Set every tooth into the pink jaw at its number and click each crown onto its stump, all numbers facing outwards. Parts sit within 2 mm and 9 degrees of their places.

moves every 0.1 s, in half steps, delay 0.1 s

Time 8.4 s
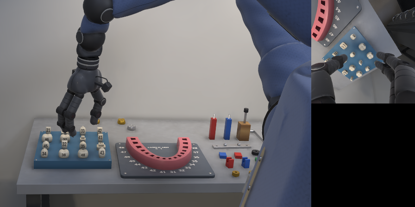C517 R455620581492599507455503411074t500446677i515543678m485543678e558496604

R505538503493418488500t500511500i500488500m500488500
R503540503496426488500t500512500i500488500m500488500
R500538500497438490500t500512500i500494500m500494500e482514507
R499532498499462493500t500512500i500495500m500495500
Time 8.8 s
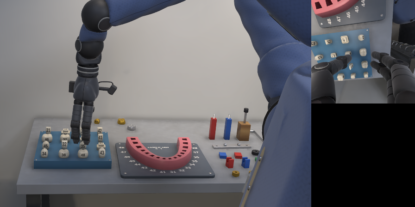C517 R457627582498600500502501400050t500458677i515531678m485531678e556497604

R499524498500484497500t500504500i500498500m500498500
R499516498t500507498i500492498m500492498
R497508500t500504500i500499500m500499500
Rt500508498i500495498m500495498
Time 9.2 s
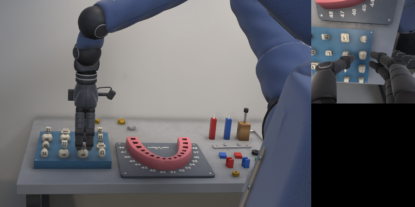C517 R457632582500600500514500401036t500467676i515525678m485525678e552498604

Rt500516496i500490497m500490497
Rt500501500i500501500m500501500
Rt500497502i500505502m500505502
hold
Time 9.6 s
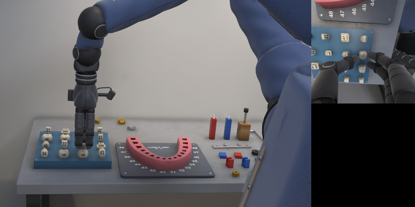C517 R457632582500600500514500401027t500474675i515523677m485523677e552498604

Ri500504501m500504501
R499502498
R497512500
R496524501
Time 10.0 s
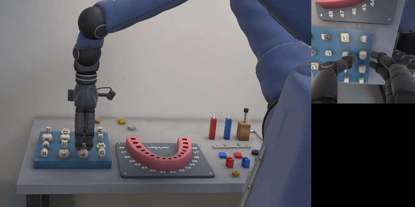C517 R457632582500600500514500401033t500471677i515527678m485527678e552499604

R497530503502500499500
R497530500
R499524498
R497514500
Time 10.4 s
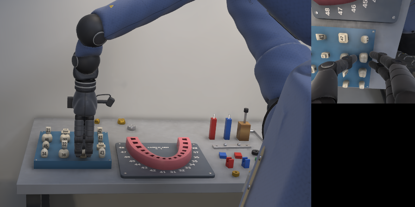C517 R457638582501600501514501401033t500471677i515527678m485527678e549501605

R497506500
hold
R497502497t500504500i500496500m500496500
Rt500505500i500495500m500495500
Rt500505500i500495500m500495500
